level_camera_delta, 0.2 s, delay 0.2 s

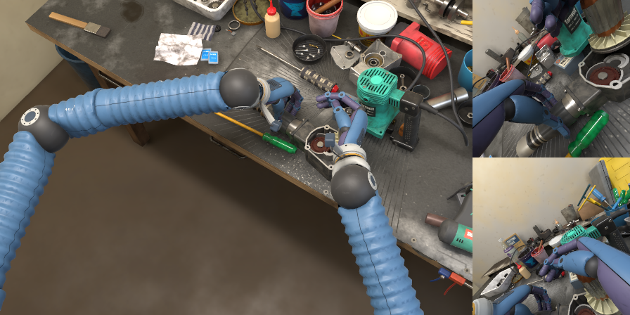R 85 935 625, -57 23 79, 81 -1 59, 0, tips 13 62 139, 22 40 137, 5 37 133, -10 54 135. L -1 1072 671, 4 100 -4, -69 0 -72, 46, tips 15 -10 145, 24 -70 142, 6 -71 143, -10 -70 138. Camera 1109, -10 88 47, 99 11 0

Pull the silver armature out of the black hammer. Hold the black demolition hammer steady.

R500500500500500500562t502425497i498547507m499536508r500523503 L500503500500499500485t506449496i497529489m499517494r500507499
